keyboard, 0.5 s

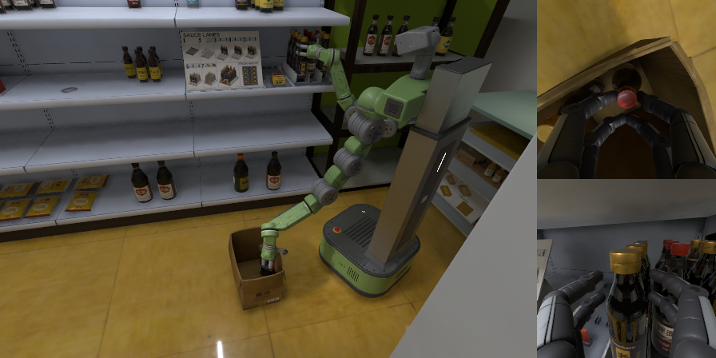R 208 382 1737, -47 1 88, 88 1 47, 64, tips 18 -40 147, 18 40 147, -18 41 147, -18 -40 146. L 34 1241 916, 0 100 0, -24 0 -97, 21, tips 18 19 147, 18 -19 146, -18 -6 146, -18 5 146. Base. Camera 1489, 2 60 80, 100 -3 0

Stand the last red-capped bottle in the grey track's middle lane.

R> d17 r2 s33 i1 x1 L> x16 thumb 0 -2 -1 index 0 4 -3 middle 0 3 -3 ring 0 -4 -3
